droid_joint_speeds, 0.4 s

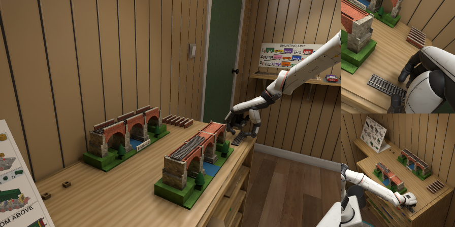R joints 29 9 116 36 53 -94, 568 -122 25, -2 14 -99, 94 34 3, 18, tips 24 39 155, 24 95 157, 9 61 105, -14 57 94, -30 55 84. Torso joints 423. Base. Camera 72 667 417, 74 -59 -32, -62 -79 2

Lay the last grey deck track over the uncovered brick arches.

[0.00, 0.03, 0.01, 0.05, -0.04, -0.04, 0.86, 0.000, 0.000, 0.000, 0.000, 0.000, 0.000, 0.000, 0.000, 0.000, 0.000, 0.000, 0.000, 0.000, 0.000, 0.000, 0.000, 0.000, 0.000, 0.000]
